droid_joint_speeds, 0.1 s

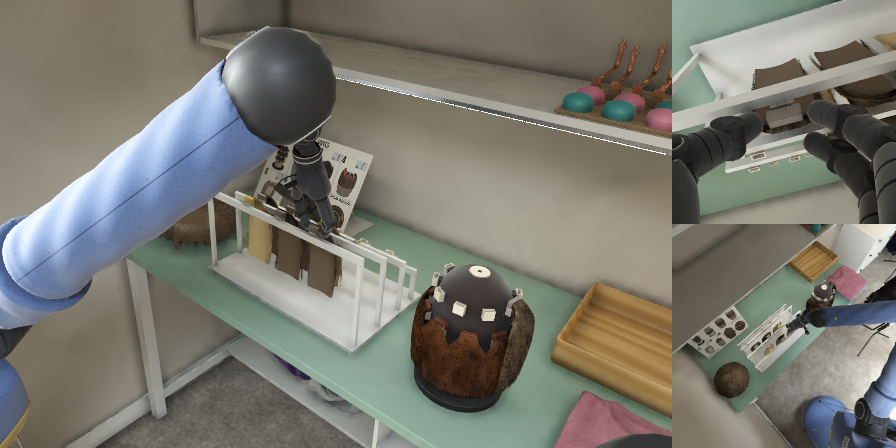R joints 8 130 -10 119 -58 21 84, 570 -652 279, 25 -10 -96, 76 64 13, 36, tips 0 -30 176, 15 29 178, -15 29 179. Torso joints 509. Base. Camera -482 -799 850, 88 9 -47, 12 -99 5

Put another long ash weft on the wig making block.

[0.00, 0.00, 0.00, 0.00, 0.00, 0.00, 0.00, 0.79, 0.000, 0.044, -0.004, 0.000, -0.026, 0.001, 0.000, -0.059, -0.011, 0.000, 0.000, 0.000, 0.00]
